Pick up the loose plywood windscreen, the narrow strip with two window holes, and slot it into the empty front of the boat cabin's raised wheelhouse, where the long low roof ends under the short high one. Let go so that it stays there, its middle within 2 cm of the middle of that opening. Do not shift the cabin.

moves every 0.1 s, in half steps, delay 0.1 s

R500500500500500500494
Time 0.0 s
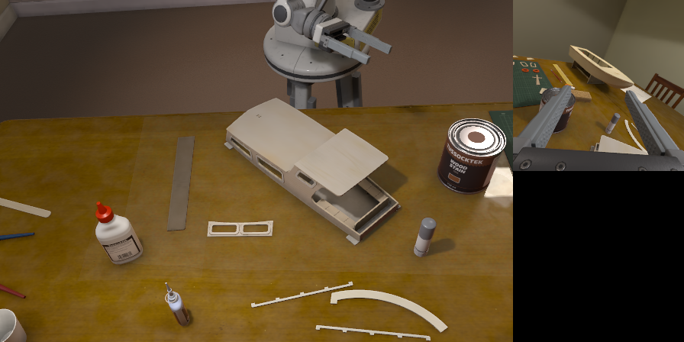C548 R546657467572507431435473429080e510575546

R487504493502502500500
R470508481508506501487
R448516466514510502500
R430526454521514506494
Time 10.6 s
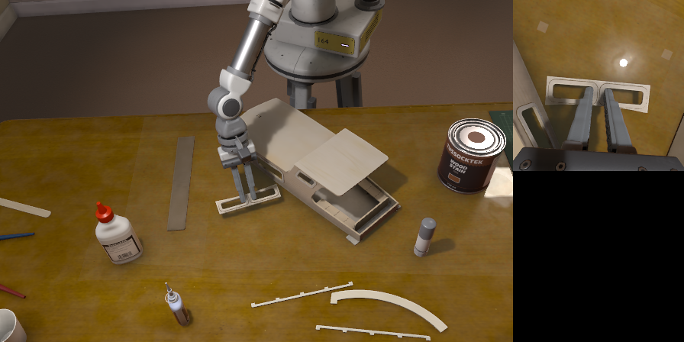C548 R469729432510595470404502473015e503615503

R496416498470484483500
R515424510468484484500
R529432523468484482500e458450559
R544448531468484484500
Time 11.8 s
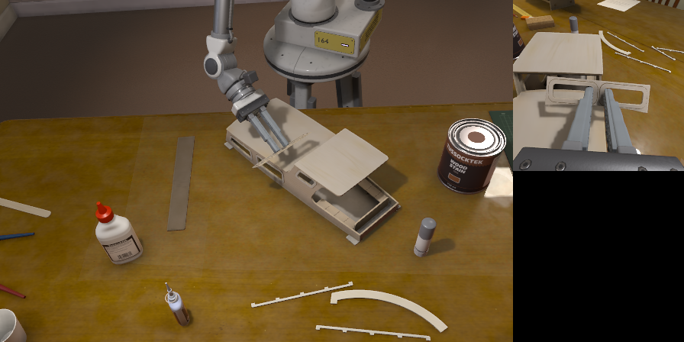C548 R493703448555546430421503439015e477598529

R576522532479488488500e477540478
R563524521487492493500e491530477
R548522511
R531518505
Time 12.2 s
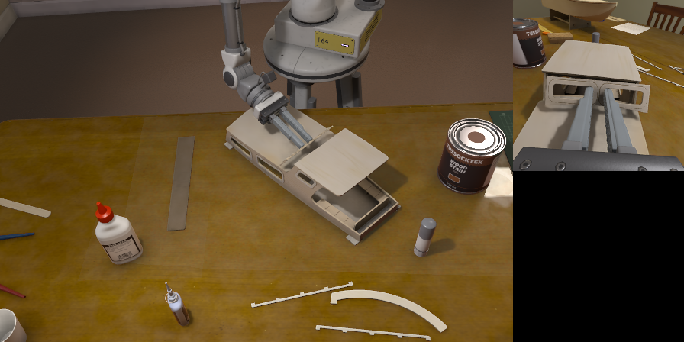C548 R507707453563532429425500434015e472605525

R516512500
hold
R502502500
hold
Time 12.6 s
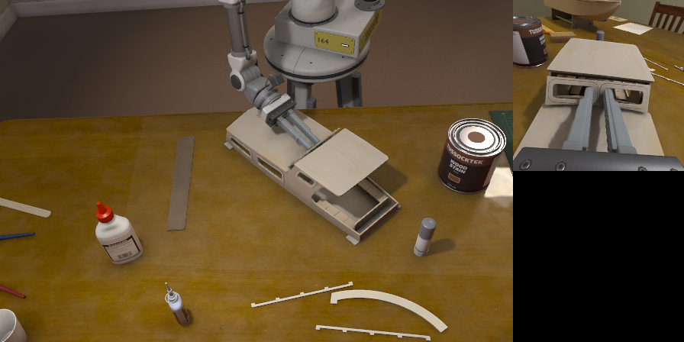C548 R510709453563532429425500434015e473607523

hold
R504502496
R505504493
R505502493
R503500494
R503500494
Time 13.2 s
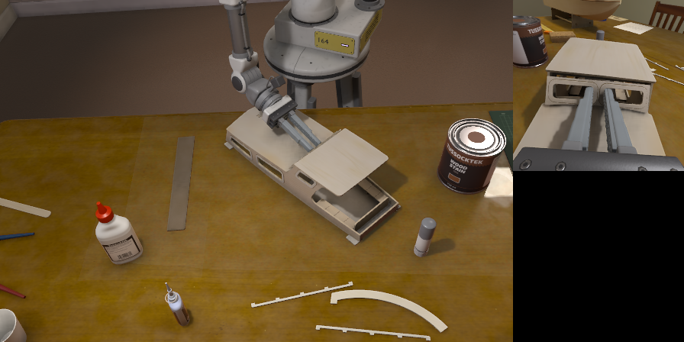C548 R511710452563532429425500434015e473607522

R503500494
R502500496498504498500
R502500496496506496500
R502500496491506493500
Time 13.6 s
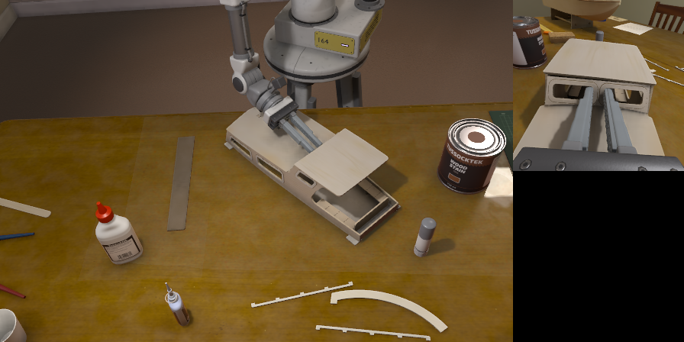C548 R512709451562532429425500434015e473607522

R504500496491504493500
R506502495491502493500
R506500495491500493500
R504500496
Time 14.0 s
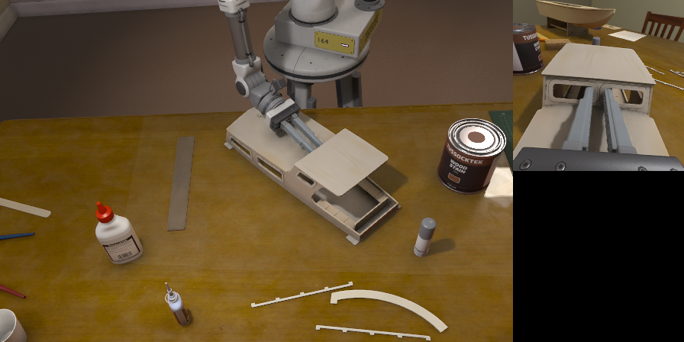C548 R512710450561525425423500437015e471611521

R502500498496500496500
R502502498
R500504500
hold
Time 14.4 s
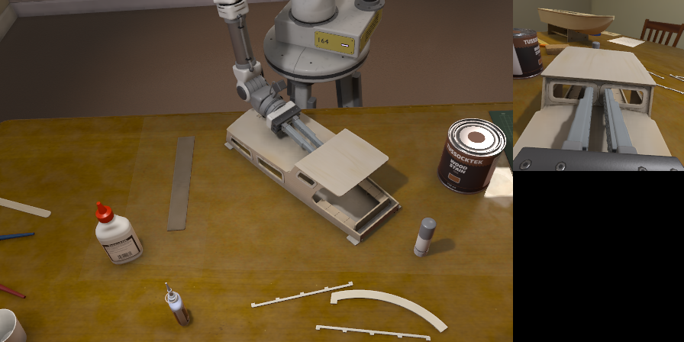C548 R513710450562520424423500436015e469614520

R500504502500500500500
hold
hold
hold
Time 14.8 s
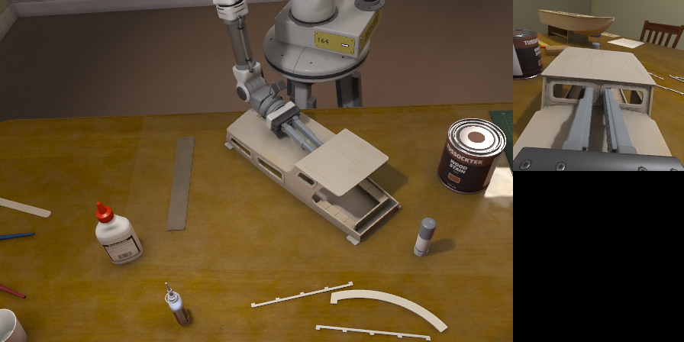C548 R513710450562520424423500437015e469615520

R500504500502500502511
hold
R500502500
hold
R496498502
R495494507
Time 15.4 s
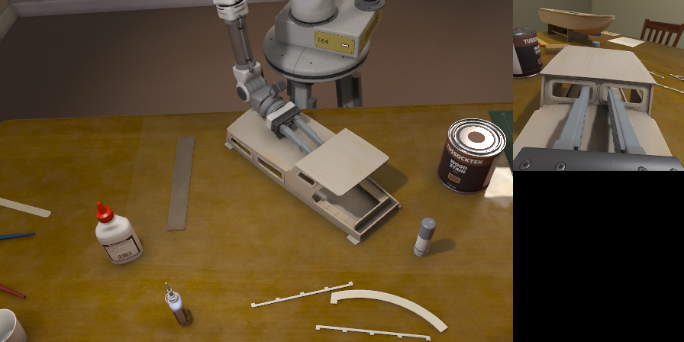C548 R513710450562521424423500437026e469614520

R486486518500500500524
R475476531
R466466540500500500540
R463460544500500500535
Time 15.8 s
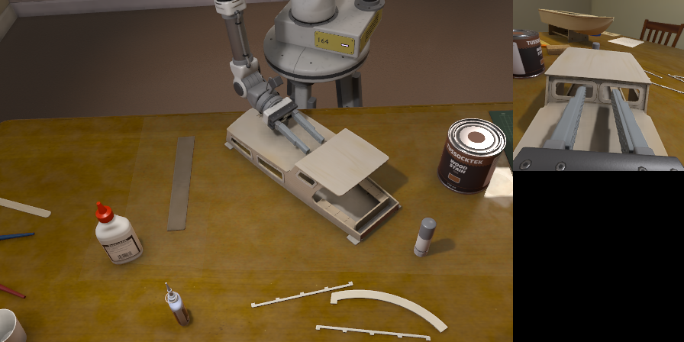C548 R511708452562521424423500437037e468612523

R466460540
R475470531
R484482520
hold
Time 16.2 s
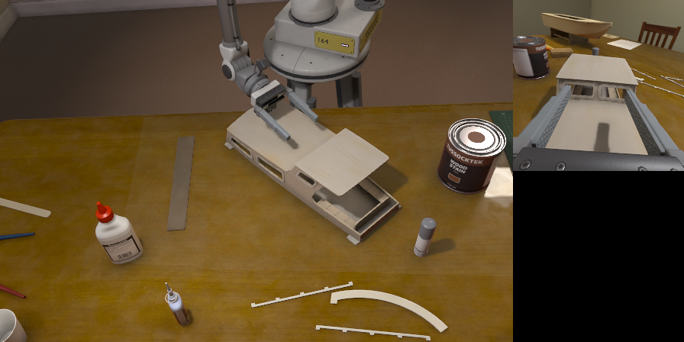C548 R504700461562521424423500437080e468604530

hold
hold
hold
hold
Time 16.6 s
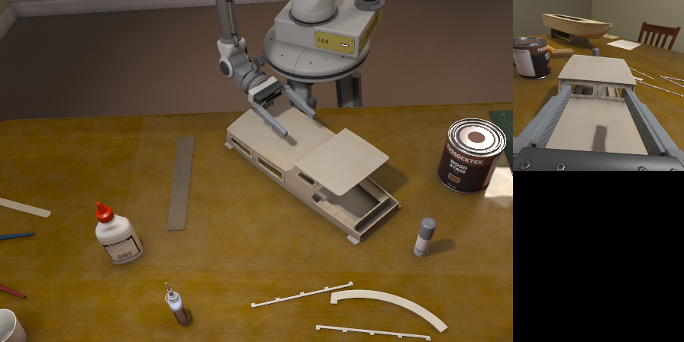C548 R503699462562521424423500437080e467603531

R500500500
hold
hold
hold
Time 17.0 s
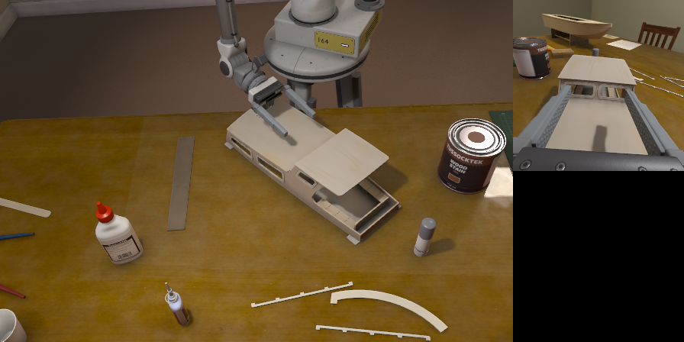C548 R503699462562521424423500437080e467603531

hold
hold
hold
hold
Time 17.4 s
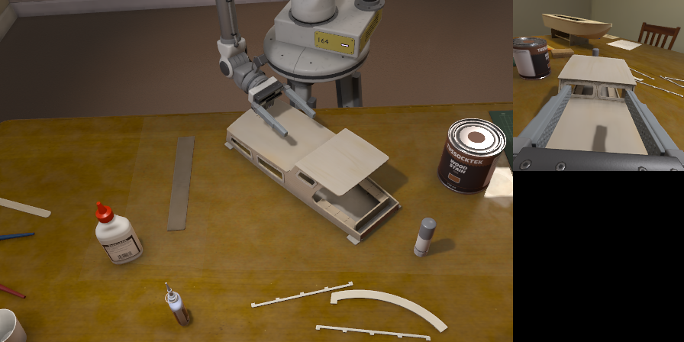C548 R503699462562521424423500437080e467603531

done
